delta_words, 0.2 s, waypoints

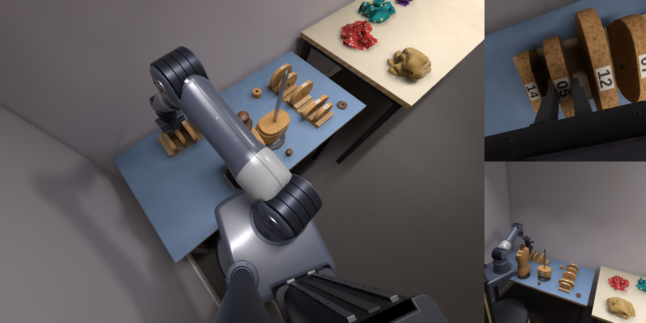R -315 781 529, -11 98 14, 77 0 63, 21. Base. Camera 876, 0 91 42, 100 0 0

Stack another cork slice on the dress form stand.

R up 6 tipaway 0 close 21 B500500500
